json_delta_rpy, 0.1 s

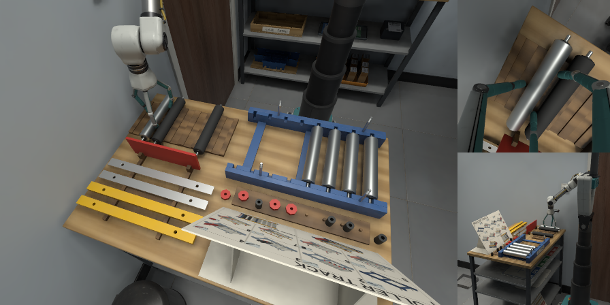R 486 -589 39, 0 -6 -100, 0 100 -6, 84, tips 0 -25 200, 53 30 200, -51 30 200. Base. Camera 983 -86 683, -52 -24 -82, -32 95 -7

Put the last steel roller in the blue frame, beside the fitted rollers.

{"arm": {"position": {"x": -0.2, "y": -0.6, "z": -0.5}, "index": {"index_x": -1.1, "index_y": 0.2, "index_z": 0.0}, "middle": {"middle_x": -0.7, "middle_y": 1.3, "middle_z": 0.1}}}
